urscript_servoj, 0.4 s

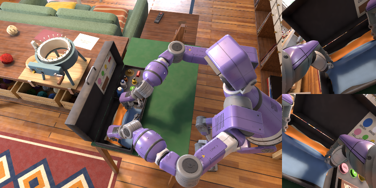R joints 129 8 -95 78 -122 75 -100, 642 66 67, 1 4 -100, 100 -7 1, 0, tips 16 34 124, 21 46 124, 3 43 124, -12 47 121. L joints -39 129 68 90 76 -49 44, 655 241 67, 0 -5 -100, -100 7 -1, 0, tips 17 -36 124, 21 -49 125, 5 -45 124, -13 -47 122. Torso joints 272. Base. Camera 415 606 1096, 13 -53 -84, -98 -18 -4
servoj([2.2565, 0.1419, -1.6528, 1.3532, -2.1300, 1.3166, -1.7454]) # right
rq_move(255) # right
set_thumb([0.016, 0.034, 0.124]) # right
set_index([0.021, 0.046, 0.124]) # right
set_middle([0.003, 0.043, 0.124]) # right
set_ring([-0.012, 0.047, 0.121]) # right
servoj([-0.6829, 2.2506, 1.1934, 1.5745, 1.3289, -0.8537, 0.7718]) # left
rq_move(255) # left
set_thumb([0.017, -0.036, 0.124]) # left
set_index([0.021, -0.049, 0.125]) # left
set_middle([0.005, -0.045, 0.124]) # left
set_ring([-0.013, -0.047, 0.122]) # left
set_torso([0.272])
set_base([0.000, 0.000, 0.0000])

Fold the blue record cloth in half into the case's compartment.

servoj([2.2234, 0.1068, -1.6635, 1.2274, -2.1381, 1.2498, -1.8087]) # right
set_thumb([0.020, 0.067, 0.108]) # right
set_index([0.018, 0.027, 0.113]) # right
set_middle([0.005, 0.037, 0.119]) # right
set_ring([-0.012, 0.047, 0.122]) # right
servoj([-0.7302, 2.3177, 1.1892, 1.4583, 1.3546, -0.8040, 0.7295]) # left
set_thumb([0.020, -0.070, 0.107]) # left
set_index([0.019, -0.028, 0.115]) # left
set_middle([0.006, -0.037, 0.119]) # left
